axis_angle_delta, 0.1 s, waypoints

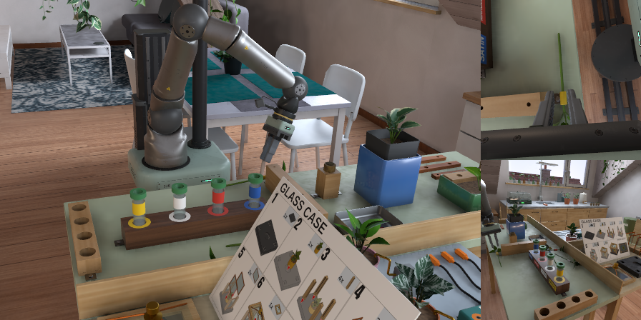R 331 241 79, 14 -43 -89, -99 2 -16, 19. Camera 1649 -369 711, -85 34 -41, 35 93 4

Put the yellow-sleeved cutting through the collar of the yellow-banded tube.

position: -0.1 0.1 -0.4; rotation: 0.28 -0.03 0.96 0.6
